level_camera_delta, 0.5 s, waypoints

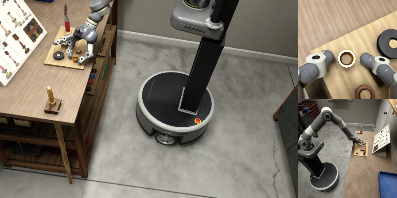R -248 1026 1071, -39 78 -49, -82 -5 58, 41, tips 0 -33 176, 30 122 159, 0 31 178, -30 122 159. Base. Camera 1914, 9 77 63, 99 -12 0

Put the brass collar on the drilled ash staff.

R500500500500500500479t500510500i500502498m500489500r500502498
